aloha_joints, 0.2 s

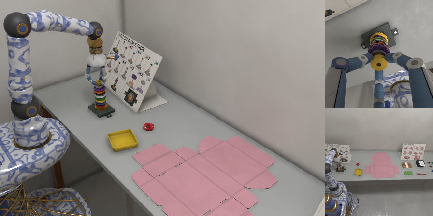R joints -8 0 -5 111 0 68 145, 412 15 942, 0 0 -100, -80 -60 0, 27, tips 0 -21 146, 19 10 146, -18 11 146. Torso joints 384. Base. Camera -244 -1294 1719, 52 66 -54, 79 -61 2
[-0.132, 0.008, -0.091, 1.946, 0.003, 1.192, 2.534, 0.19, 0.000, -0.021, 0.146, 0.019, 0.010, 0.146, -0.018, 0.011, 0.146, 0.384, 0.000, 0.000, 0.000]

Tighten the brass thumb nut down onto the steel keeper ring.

[-0.134, 0.012, -0.089, 1.941, 0.001, 1.194, 2.897, 0.08, 0.000, -0.013, 0.143, 0.010, 0.004, 0.142, -0.009, 0.003, 0.142, 0.384, 0.000, 0.000, 0.000]
